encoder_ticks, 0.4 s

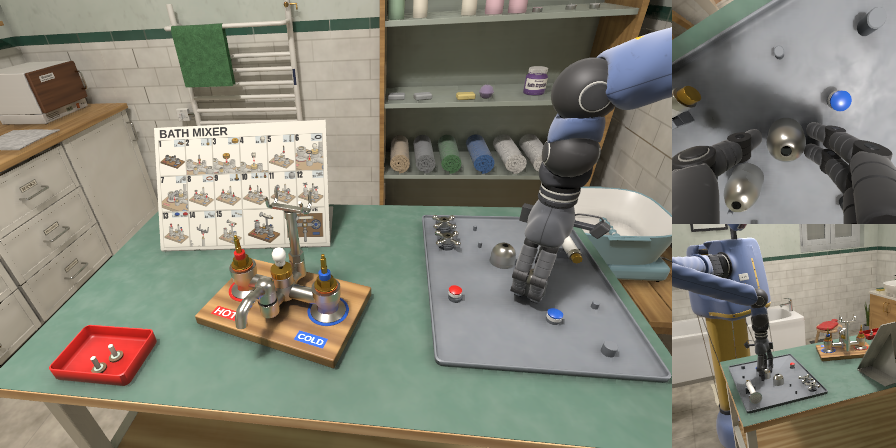R joints 106 61 -125 118 -68 -4 26, 618 -413 31, 1 -1 -100, -47 88 -1, 56, tips 0 -40 176, 15 39 178, -15 38 178. Torso joints 706. Base. Camera 227 148 552, 78 -31 -54, -40 -92 -6
3257,2742,623,3395,1273,2005,2349,56,0,-40,176,15,39,178,-15,38,178,706,0,0,2048

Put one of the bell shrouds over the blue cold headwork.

3255,2738,624,3394,1274,2005,2351,26,0,-27,176,15,25,178,-15,26,178,706,0,0,2048
